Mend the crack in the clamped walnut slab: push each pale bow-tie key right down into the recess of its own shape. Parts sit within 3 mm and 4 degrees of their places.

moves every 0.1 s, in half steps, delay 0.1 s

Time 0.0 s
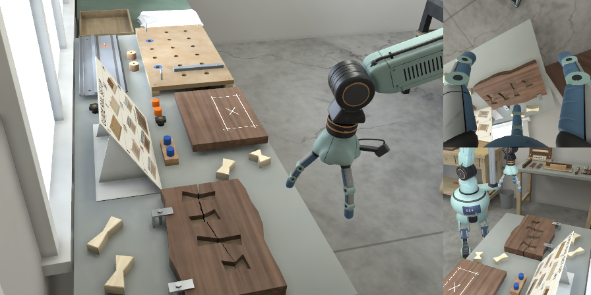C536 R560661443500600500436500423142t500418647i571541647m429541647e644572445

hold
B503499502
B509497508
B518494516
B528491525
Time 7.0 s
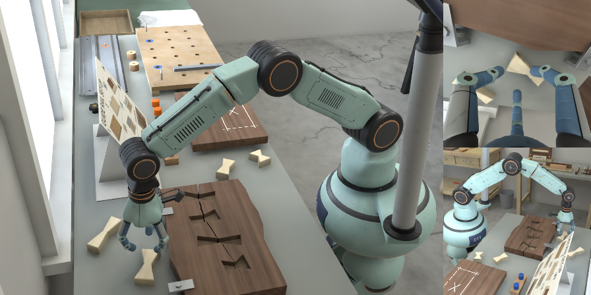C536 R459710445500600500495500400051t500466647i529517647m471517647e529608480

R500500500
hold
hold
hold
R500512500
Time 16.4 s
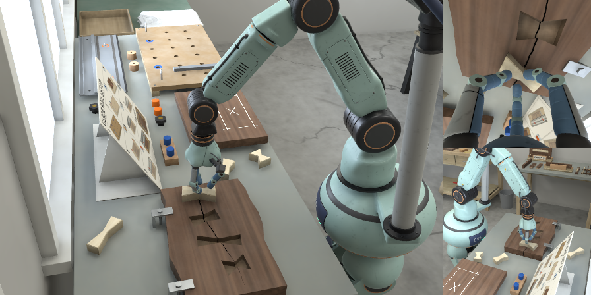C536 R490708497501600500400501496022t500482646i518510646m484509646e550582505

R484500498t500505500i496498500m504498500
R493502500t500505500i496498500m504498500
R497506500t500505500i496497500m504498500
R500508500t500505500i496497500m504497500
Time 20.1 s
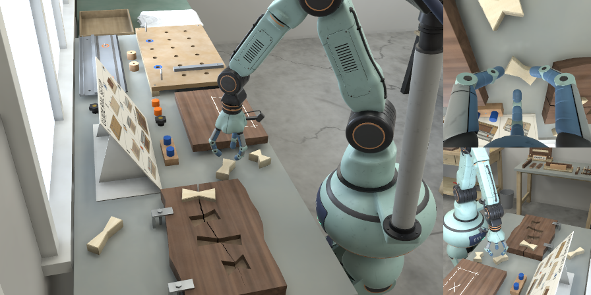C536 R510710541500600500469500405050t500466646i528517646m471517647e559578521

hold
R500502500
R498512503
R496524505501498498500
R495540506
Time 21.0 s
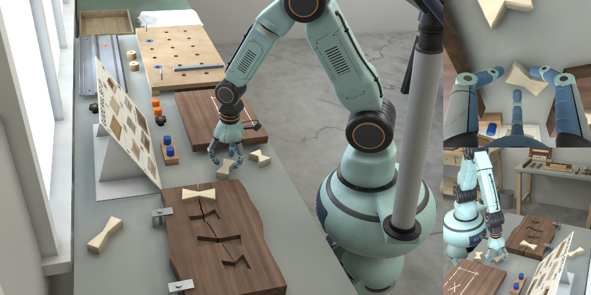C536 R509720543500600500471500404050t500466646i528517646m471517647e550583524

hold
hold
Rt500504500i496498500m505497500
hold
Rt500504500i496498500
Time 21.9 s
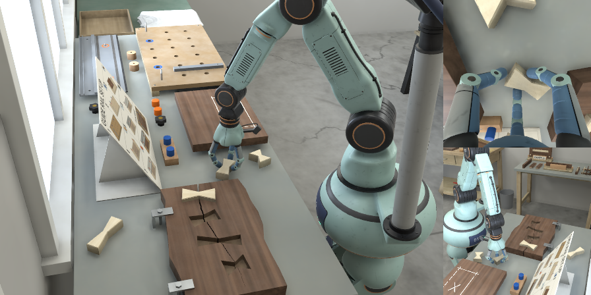C536 R509722543500600500471500404037t500473646i523513646m478513647e549584525

Rt500504500i500501500m501499499
Rt500504501i500501500
Rt500499500i498500499m502500499
Rt500507497i487492495m513493495
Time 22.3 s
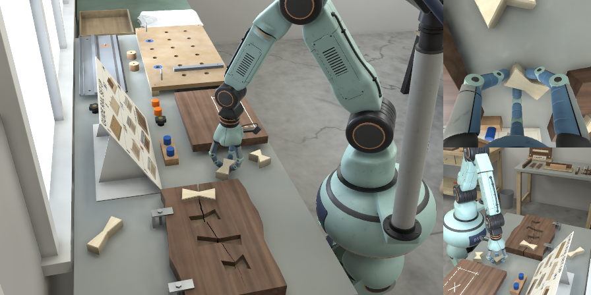C536 R509722543500600500471500404032t500477647i523513647m479512647e549584525

Rt500516492i476486487m524487487
Rt500523488i470483481m530483481
Ri471485482
Rt500521489
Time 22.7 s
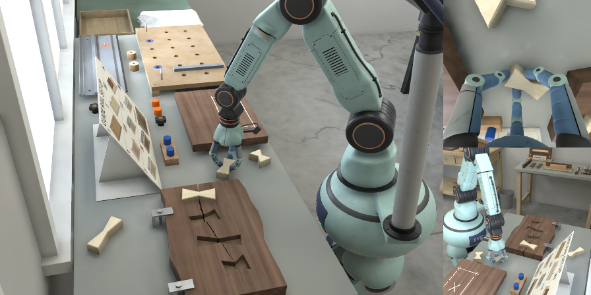C536 R509722543500600500471500404028t500479646i521511646m481510646e549584525

Ri471485482m528485482
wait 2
R500498500
R500482500
R501458498
R499428494500506500500
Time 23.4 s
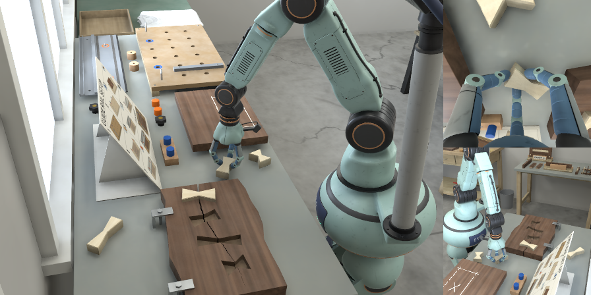C536 R509720543500600500471500404027t500479645i521511646m481510646e550584525

R496410485500514500500
R490422456500524500500
R482448425500532500500
R478478408500538497500
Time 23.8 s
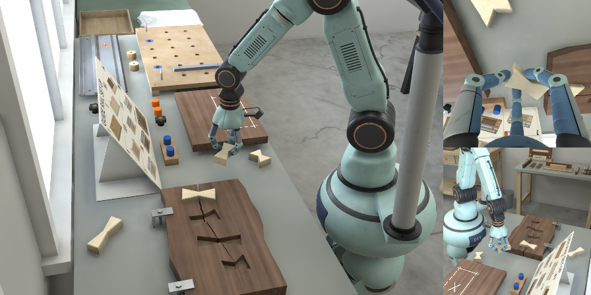C536 R508703536500600501458500409027t500479645i521511646m481510646e562576518

R476498404498542499500
R476508404500544500500t500520490i470486482m529485481
R479508403499544502500
R478508400497544500500
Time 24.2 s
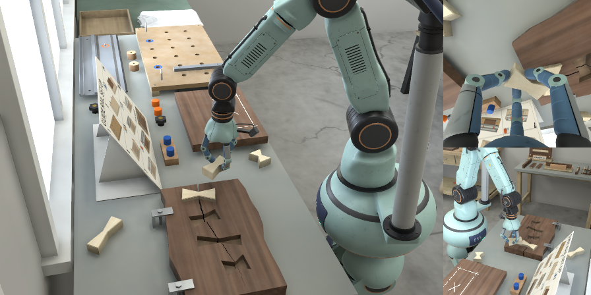C536 R503702515501600501432501427027t500479645i520511646m481510646e562575512

R477508399497544500500
R477508402499540502500
R478508405499534502500
R482506425498524499500
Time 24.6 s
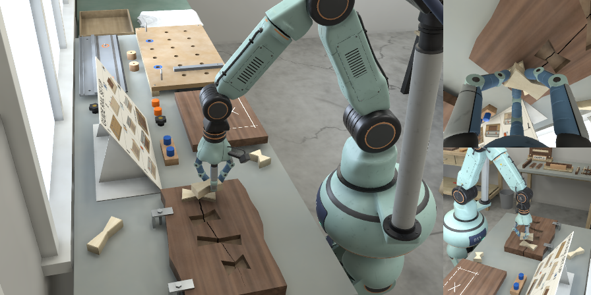C536 R498704493500600501413501451027t500479645i520511646m481510646e557578505

R488504449498514499500
R493502475
hold
R500500500
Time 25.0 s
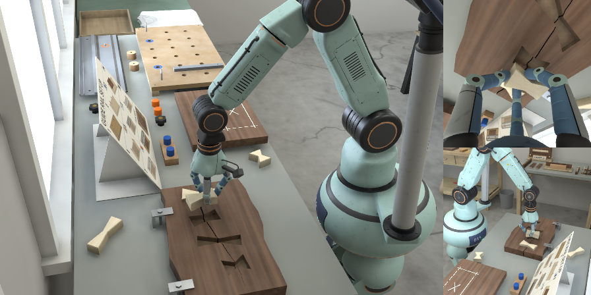C536 R495704484501600500409501459027t500479645i520511646m481510646e554580501

hold
R500502497499500502500
R505508486498498503500
R512518474496496505500
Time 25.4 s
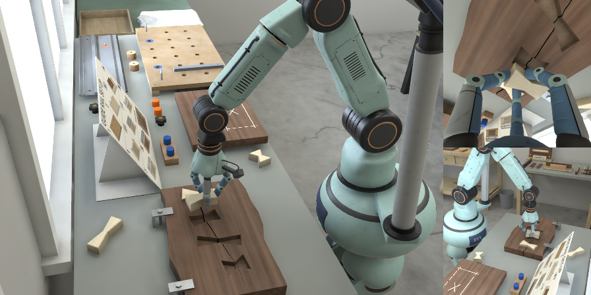C536 R496705483500600500409500459027t500479645i520511646m481510646e554580501

R513528475498496503500
R509532481498496503500
R504526491
R502516497
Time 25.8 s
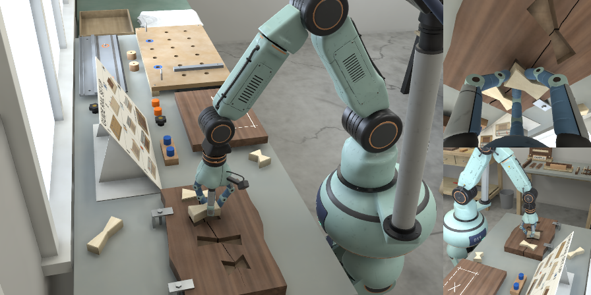C536 R498711478497600498410497456027t500479645i520511646m481510646e552581499

R500510500t500519491m530486481
R500510500
R498510499500500497500
R498510499501500496500
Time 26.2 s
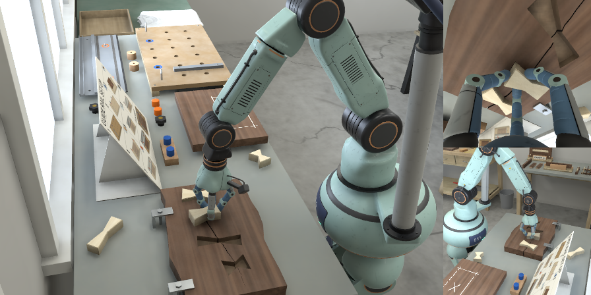C536 R498713478497600498410497456027t500479645i520511646m481510646e550582498

R497512500502500497500
R498514499502500497500
Rt500521490i469488482m529488482
hold
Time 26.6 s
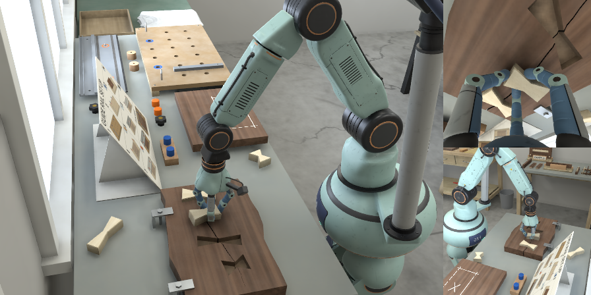C536 R498714478500600499410499456027t500478646i520510645m482509645e549583497

hold
R500504500t500511495i484494493m516494493
R500500500t500499500i500499500m501500500
R500498500t500498500i502501500m499501500
R500496500t500496500i503502500m497502500
R500486500i502502500
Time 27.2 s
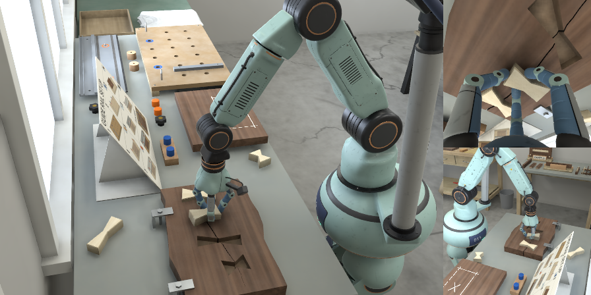C536 R498714478500600499410499456031t500476646i522511646m480509646e549583497

R500474500
R500470500t500499500m498502500
R500472500t500499500i501501500
R500482500t500499500m498503501
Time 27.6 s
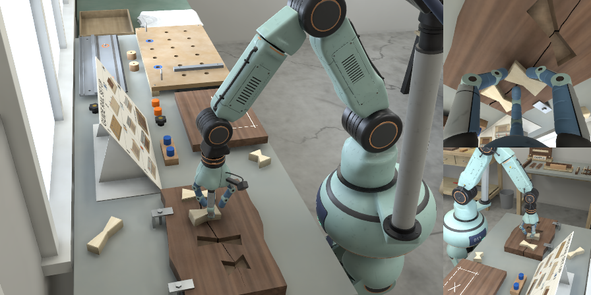C536 R498710478500600499410500456036t500473646i524512646m478511646e552581498

R500494500t500499500i501502501m498502501
hold
hold
R497500498t500504500i496498500m504498500
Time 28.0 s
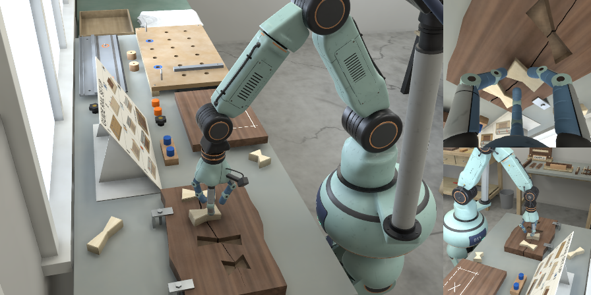C536 R498707478500600499410500456040t500472646i525514647m476514646e553580499

R495500496
R489500495500502500500t500504500i495497500m504498500
R486500492t500504500i495498500m504498500
R484502491503502500500t500504500i496498500m504498500
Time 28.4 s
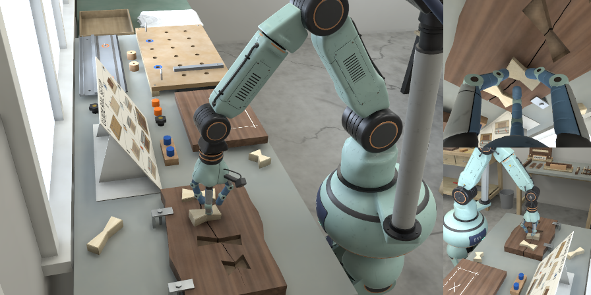C536 R496707477500600499410500457032t500476646i521512647m479512646e552581498

R483500493t500504500i495497500m504498500
R487500493t500504500i495497500m504498500
R491500496t500504500m504498500
R496504499t500504500i495497500m504498500
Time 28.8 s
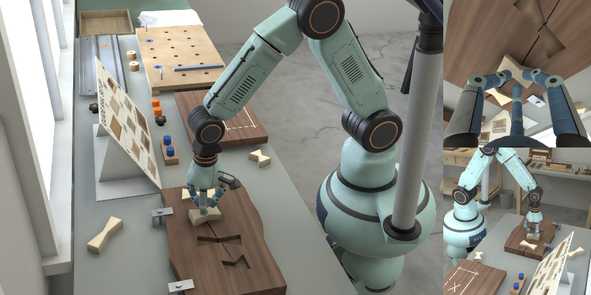C536 R493707476500600500409500458021t500481646i516509647m484509647e550583497

R498506499t500504500i495497500m504497500
R500506500t500504500i495497500m504497500
R500508500t500504500i495497500m504497500
R500510500t500504501i495497500m505498500
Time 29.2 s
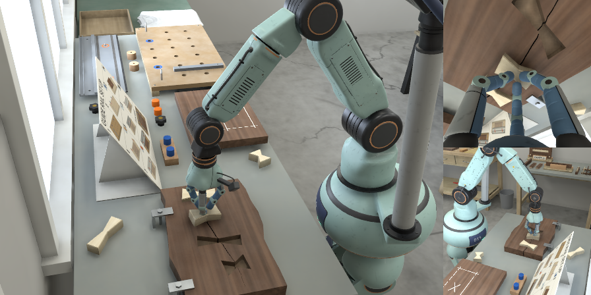C536 R493709476500600500409500458010t500486646i510506647m488507647e549583497

R500512500t500504501i495497500m505498500
R502514501t500505500i495497500m505498500
R502520501t500506499m504498500
R502522501t500502499i499499499m502499499
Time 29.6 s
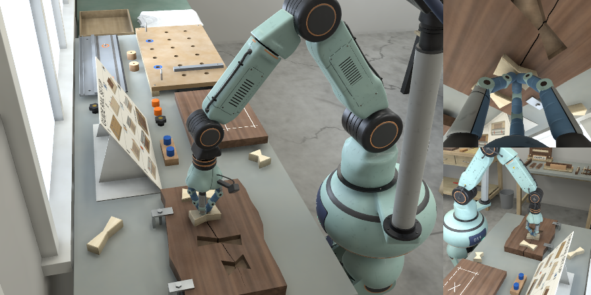C536 R492710476500600500409500458000t500491647i505503647m492504647e548584496

R502522501t500514493i484490489m516491489
R502522501t500524485i471482475m529483476
R502522501t500530477i464479463m536479464
R502524501t500529478i465479464m535480465
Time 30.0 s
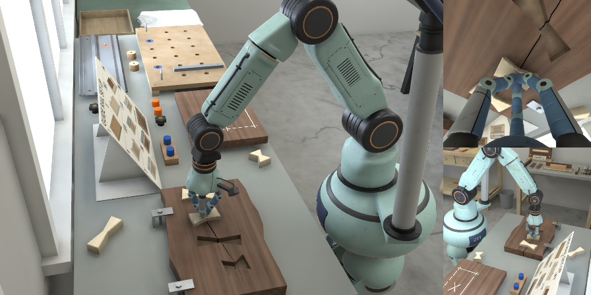C536 R493712476500600500409500458000t500494646i504503646m494503646e547585496

R500528500i465479465m534481466
Rt500528479
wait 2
R500510500t500524483i470482471m530483472
R497488500t500505494i489493489m512494489
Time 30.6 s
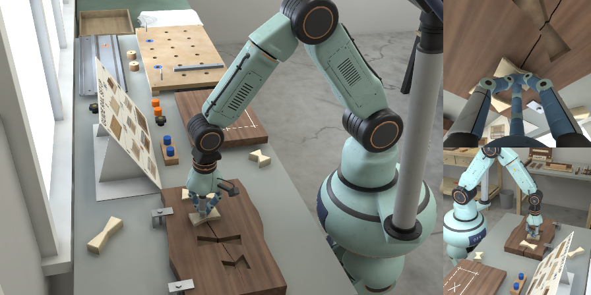C536 R493713476500600500409500458000t500494645i504503645m494502645e547585496

R486456499500492500500t500482500i514507499m488508499
R468432499499484502500t500480501i523513501m479514501
R437446499500476500500t500477503i522513503m479513503
R411478497500470500500t500486502
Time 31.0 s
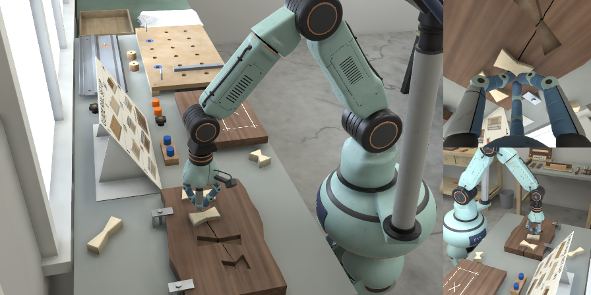C536 R489704475500600500412500452015t500482645i512507644m487507644e550583497

R398496495500466500500
R399500496500464500500
R402500496500462500500
R402502496500462503500
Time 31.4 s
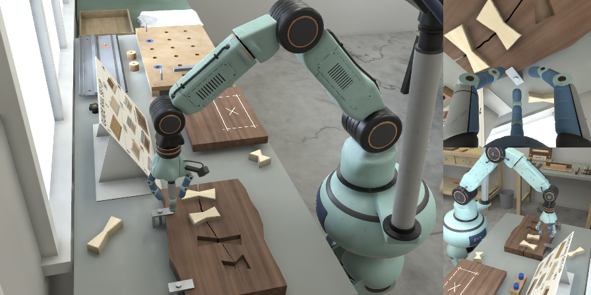C536 R469701475501600500426500432047t500468647i527515647m473515647e539592496

R402506496500464503500
R401512497499466502500
R406524496500470500500
R415534495500474503500
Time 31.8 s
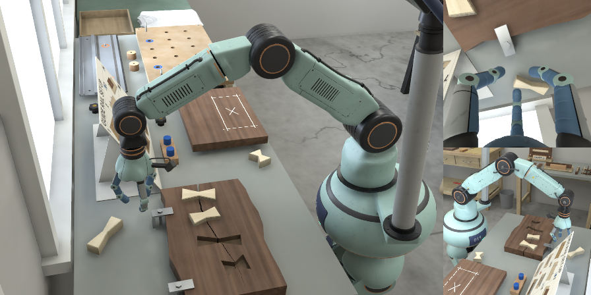C536 R447702474501600500448500415047t500468647i527516647m472516647e525608494

R438534497500482503500
R461528499500490503500
R481516499
R493506500499498502500
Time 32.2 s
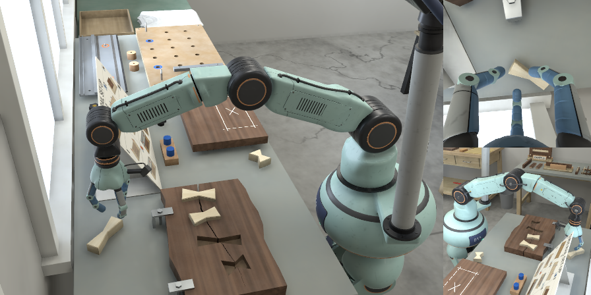C536 R434709473501600500461501408047t500468647i527516647m472516647e516626492

hold
hold
R500510500
R499526502
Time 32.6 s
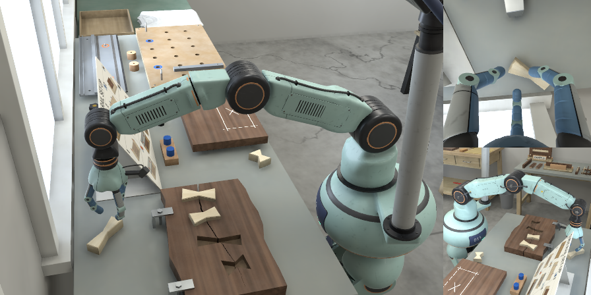C536 R433710473500600500462500408047t500468647i527516647m472516647e515627492

R497542500
R497550500
R499544502
R500532500
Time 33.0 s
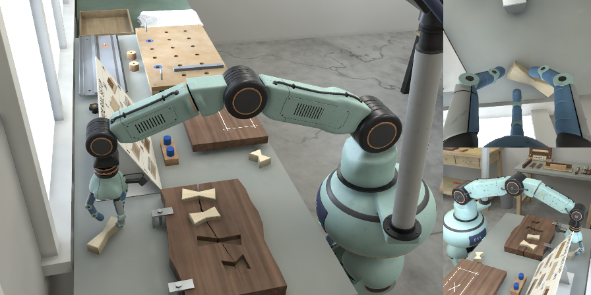C536 R432718473500600500462500408047t500468647i527516647m472516647e514631492

R500518500
hold
hold
hold
Rt500506500i495497500m505498500
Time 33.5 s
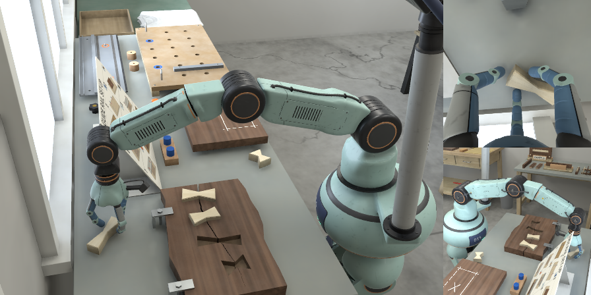C536 R432722474500600500462500408047t500468647i527516647m472516647e513633492

hold
Rt500506500m505498500
Rt500506500i495497500m504497500
Rt500506500i495497500m504497500
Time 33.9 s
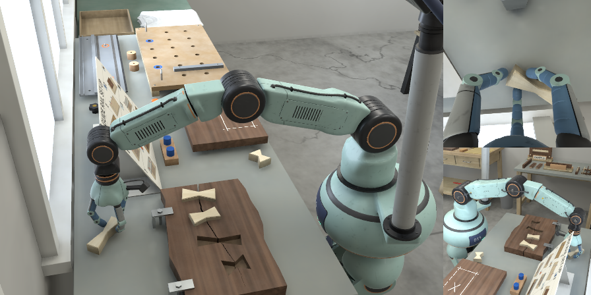C536 R432722474500600500462500408036t500474647i523513647m477514647e513633492

Rt500506500m504497500
Rt500506500i495497500m505497500
Rt500502499i498499499m502499499
Rt500510495i487493493m513493493
Rt500518490i477487485m523487486
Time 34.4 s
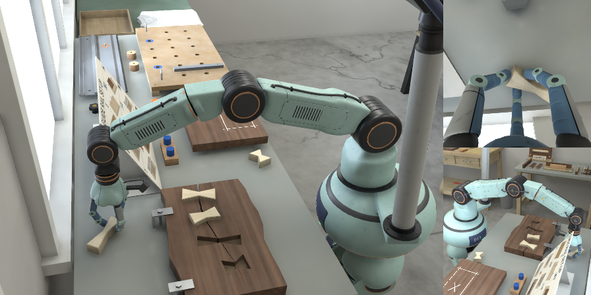C536 R432722474500600500462500408028t500480648i519511648m480511647e513633492

Rt500523487i471483480m529484481
Ri472484481
hold
Rt500521489
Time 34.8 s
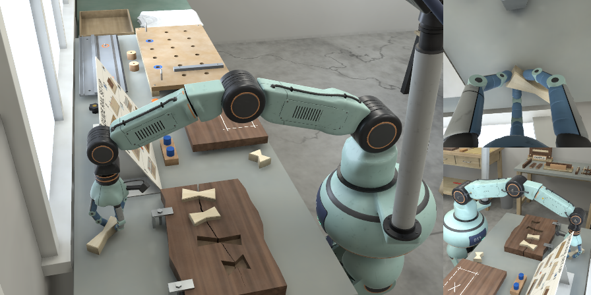C536 R432722474500600500462500408024t500482646i518510646m481511646e513633492

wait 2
R500496500
R500480500
R501460498
R506430499500504500500
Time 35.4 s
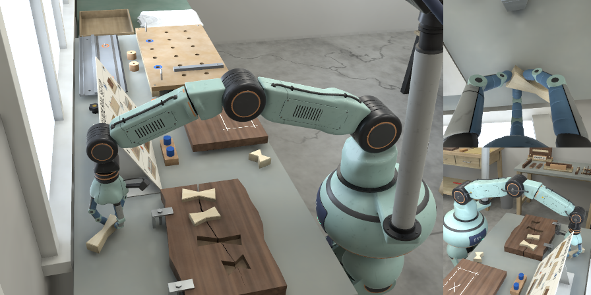C536 R432719474500600500462500408024t500482646i518510646m481511646e513632492

R514412498500512500500
R544420495500522500500
R576446491500530500500
R594474489500536500500
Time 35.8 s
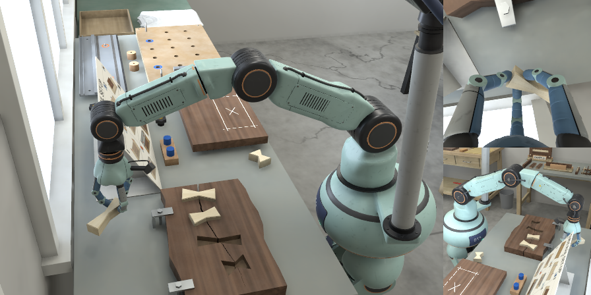C536 R439703473500600500451500413024t500482646i518510646m481511646e519619492

R598494487500538500500i471485482
R599504486501540498500
R599506486501542498500
R598504487498544499500
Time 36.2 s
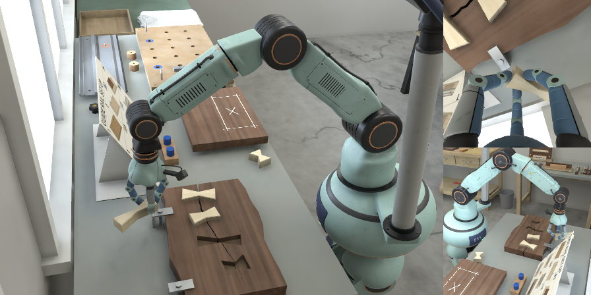C536 R460702470499600501427500431024t500482645i518510646m481511646e532599493

R597504489498544499500
R597504489501542498500
R598504487501542498500
R601504487500542497500t500520489m529485481
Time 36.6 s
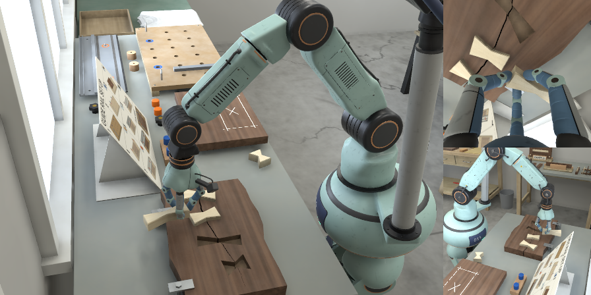C536 R482703467499600501409499458024t500482645i518510646m481511646e544588493

R601504487498540499500
R600506488500534500500
R595506488501528498500
R576504491500522497500
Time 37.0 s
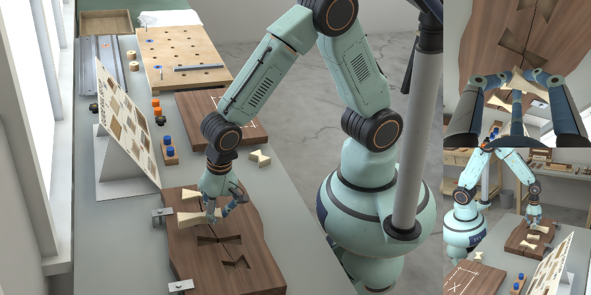C536 R504704464499600501401499485024t500482645i518510646m481511646e556580494

R549502494498514499500
R524500498
hold
R500500500
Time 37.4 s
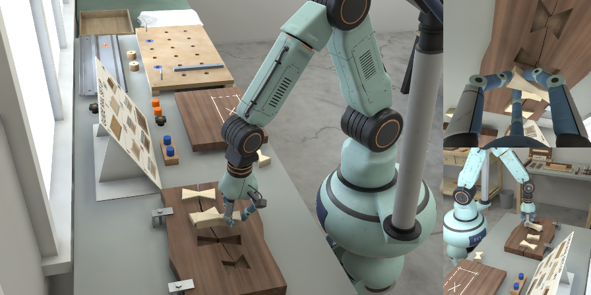C536 R513704463499600500400499494024t500482645i518510646m481511646e562576494

hold
R500502497i471485481m530486481
R503508482
R504518468499498502500
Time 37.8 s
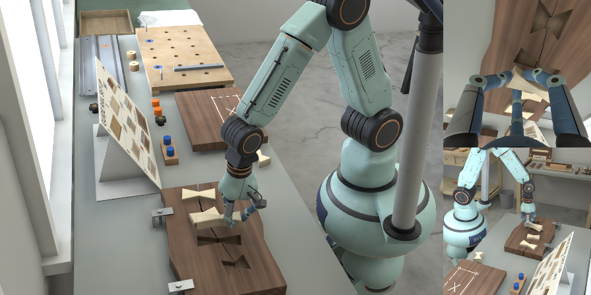C536 R513705462500600500400500494024t500482645i518510646m481511646e561577494

R504528468498498503500
R502534477
R501526488
R501516496499500502500
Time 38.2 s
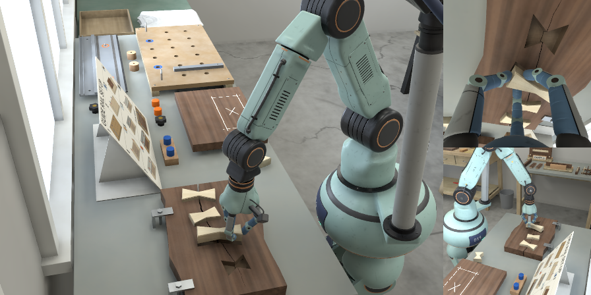C536 R514711456498600499400498493024t500482645i518510646m481511646e558579490

R500510500
R500510500500500500500
R500510500501500496500
R498508499500498493500
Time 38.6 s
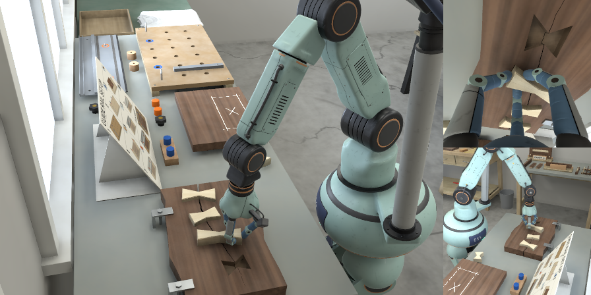C536 R514713456498600499400498493024t500482645i518510646m481511646e556581489

R497510500501498491500
R498512499501500491500
R498510499t500520489i471487482m530488482
hold
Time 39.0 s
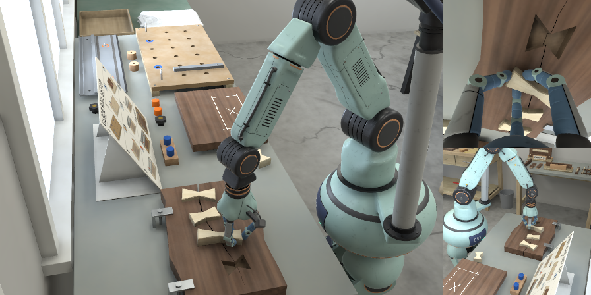C536 R514715456503600500400503492024t500481646i517509645m481510645e553582488

hold
R500502500t500511495i484493493m516494493
R500500500t500499500i499500500m501500500
R500498500t500498500i502501500m498501500
R500496500t500496500i503502500m497502500
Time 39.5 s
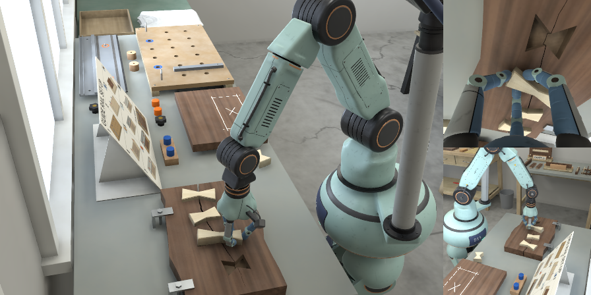C536 R514715456503600500400503492025t500480646i518510646m480510646e553582488

R500484500
R500470500
R500466500t500498500
R500470500t500498500i501501500
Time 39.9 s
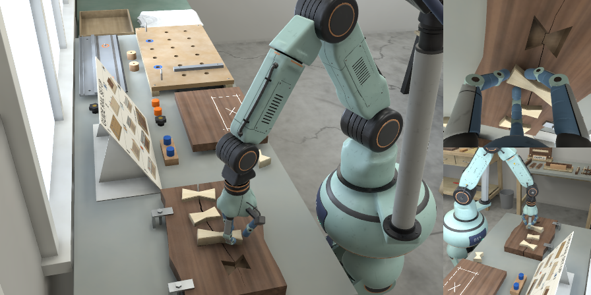C536 R514711456504600500400504492032t500477646i521511646m478512646e555581489

R500484500t500498500i502501501m500501501
Rt500498500
R500500500i501501501
hold
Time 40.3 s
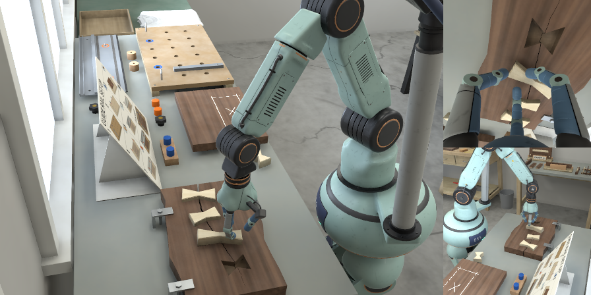C536 R514707456504600500400504492036t500474646i522512647m477513647e558579490

Rt500504500i496498500m504498500
R496500499i495498500
R488500499t500504500i495498500m505498500
R478500499500500503500t500504500i495497500m505498500
R471500499499500504500t500504500i495497500m504497500
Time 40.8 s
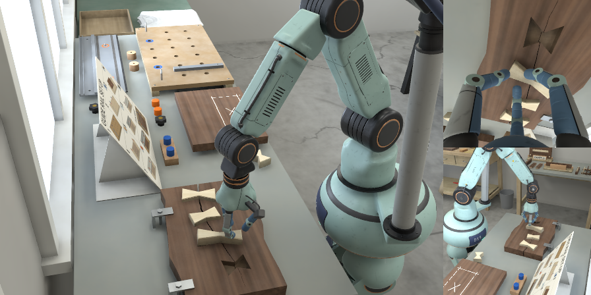C536 R513707456504600500400504492028t500478646i519511647m481511647e557580490

R465500497499500504500t500504500i495497500m504497500
R465500497499500504500t500504500i495497500m504497500
R471500499500498503500t500504500i495497500m505498500
R480500500500498503500t500504500i495497500m505497500
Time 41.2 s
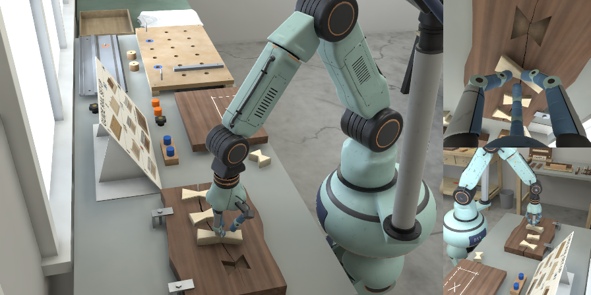C536 R506707456501600500400501492017t500482646i513508647m485508647e554581490

R488502499500500503500t500504501i495497500m505497500
R497506498t500504501i495497500m505497500
R501508498t500505500i495497500m505497500
R500510500t500506499i496497499m505497499
